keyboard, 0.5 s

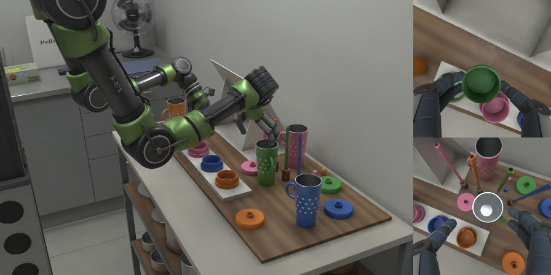R 132 606 1279, 27 91 33, 77 0 -64, 91, tips 0 -55 145, 12 54 147, -12 54 147. L -34 705 1567, 15 98 13, 68 -1 -73, 58, tips 0 37 145, 12 -37 147, -12 -38 146. Base. Camera 1698, -2 43 90, 100 4 0

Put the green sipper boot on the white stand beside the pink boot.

R> d12 f7 w5 i1 q2 l1 L> a50 f12 w16 k1 q5 j1 x14
